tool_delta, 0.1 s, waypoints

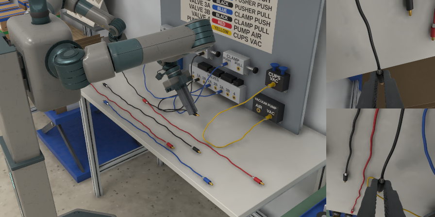R 95 881 1450, 41 82 -39, 69 0 73, 13. L -313 860 2009, -25 82 51, -89 1 -45, 13. Base. Camera 979, -2 51 86, 100 3 0

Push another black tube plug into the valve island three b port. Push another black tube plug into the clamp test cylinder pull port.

R485491473491500487487 L477512457507499511487 B500499500
